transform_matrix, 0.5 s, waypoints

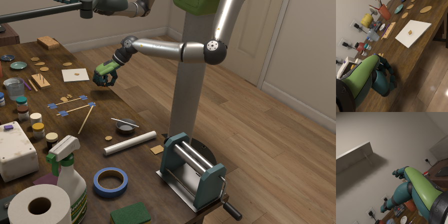R 594 -197 311, 84 54 4, 48 -78 40, 96, tips 15 -12 123, 21 106 124, 4 106 125, -13 107 122, -28 104 102. L 554 73 21, 4 8 -100, -90 43 0, 0, tips 18 -35 106, 19 -54 107, 7 -44 65, -10 -42 58, -22 -41 52. Camera 1124 1165 764, -54 -63 -57, -80 59 11
right matrix: -0.247 0.479 0.842 0.594 0.313 -0.783 0.537 -0.197 0.917 0.396 0.043 0.311; gripper: 0.096; thumb: 0.015 -0.012 0.123; index: 0.021 0.106 0.124; middle: 0.004 0.106 0.125; ring: -0.013 0.107 0.122; little: -0.028 0.104 0.102
left matrix: -0.432 -0.901 0.041 0.554 -0.897 0.434 0.082 0.073 -0.092 -0.001 -0.996 0.021; gripper: 0.000; thumb: 0.018 -0.035 0.106; index: 0.019 -0.054 0.107; middle: 0.007 -0.044 0.065; ring: -0.010 -0.042 0.058; little: -0.022 -0.041 0.052

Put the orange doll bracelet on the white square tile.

left matrix: -0.504 -0.862 0.063 0.559 -0.858 0.507 0.084 0.049 -0.104 -0.012 -0.995 0.041; thumb: 0.018 -0.039 0.104; index: 0.020 -0.051 0.105; middle: 0.007 -0.044 0.064; little: -0.021 -0.041 0.052
